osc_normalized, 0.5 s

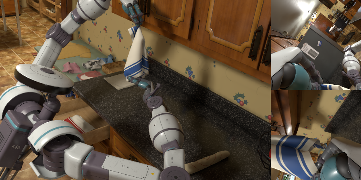R 621 9 1217, -37 90 23, 87 42 -26, 0, tips 21 48 154, 30 64 155, 6 60 154. L 668 43 1501, 24 -48 -85, 28 87 -41, 0, tips 22 -52 152, 33 -67 155, 7 -53 151. Base. Camera -306 -1171 1957, 55 68 -47, 79 -60 6

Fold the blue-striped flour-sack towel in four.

[0.000, 0.000, 0.000, 0.000, 0.000, 0.000, 1.00, 0.000, 0.000, 0.000, 0.000, 0.000, 0.000, 0.000, 0.000, 0.000, 0.000, 0.000, 0.000, 0.000, 0.000, 0.000, 1.00, 0.000, 0.000, 0.000, 0.000, 0.000, 0.000, 0.000, 0.000, 0.000, 0.000, 0.000, 0.000]
